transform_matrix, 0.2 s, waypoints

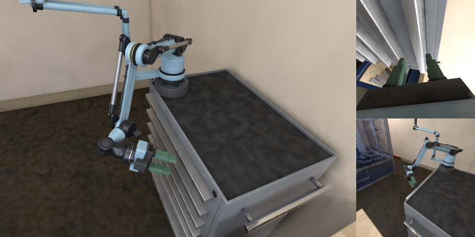R 386 -161 72, 42 85 -31, 0 34 94, 46. Camera 765 -334 630, -68 34 -65, 40 91 6
matrix: -0.906 0.000 0.423 0.386 0.397 0.342 0.852 -0.161 -0.145 0.940 -0.310 0.072; gripper: 0.046

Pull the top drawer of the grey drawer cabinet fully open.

matrix: -0.907 -0.001 0.422 0.385 0.396 0.342 0.852 -0.157 -0.145 0.940 -0.310 0.067
